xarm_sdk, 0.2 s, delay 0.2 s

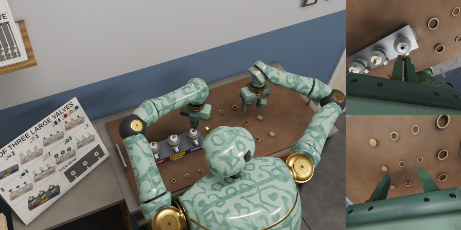R 479 -302 146, 0 0 -100, 3 100 0, 62. L 481 -38 158, -1 -1 -100, -64 -77 1, 6. Base. Camera -317 419 1348, 58 -26 -78, -40 -91 1
right.set_servo_cartesian([478.9, -302.0, 146.4, 179.9, 0.2, 178.0])
right.set_gripper_position(482)
left.set_servo_cartesian([480.8, -37.6, 158.5, 179.4, 0.1, -40.0])
left.set_gripper_position(46)
base.move(0.0, 0.0, 0.0)

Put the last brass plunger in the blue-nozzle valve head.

right.set_servo_cartesian([478.8, -302.0, 146.5, 179.9, 0.2, 178.0])
left.set_servo_cartesian([493.0, -40.8, 154.5, 179.7, -0.2, -40.0])
left.set_gripper_position(0)
base.move(-0.1, 0.1, 0.0)
